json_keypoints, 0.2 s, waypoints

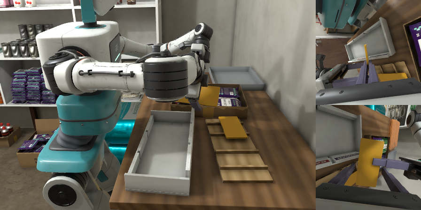R 446 62 167, 25 70 -67, 23 63 74, 104. L 420 90 181, -22 -63 -74, 26 70 -67, 5. Base. Camera 307 -918 560, -2 91 -40, 100 1 -3
{"right": {"points": [415.8, -21.9, 247.5, 432.1, 22.8, 121.0, 460.4, 101.0, 213.3]}, "left": {"points": [446.5, 165.4, 270.6, 423.5, 98.5, 172.8, 417.1, 80.9, 189.6]}, "base": [0.0, 0.0, 0.000]}

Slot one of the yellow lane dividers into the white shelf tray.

{"right": {"points": [414.0, -25.4, 251.1, 430.2, 19.2, 124.6, 458.5, 97.5, 216.8]}, "left": {"points": [446.5, 165.5, 270.7, 422.8, 96.7, 174.8, 417.7, 82.7, 188.1]}, "base": [-0.1, 0.0, 0.000]}
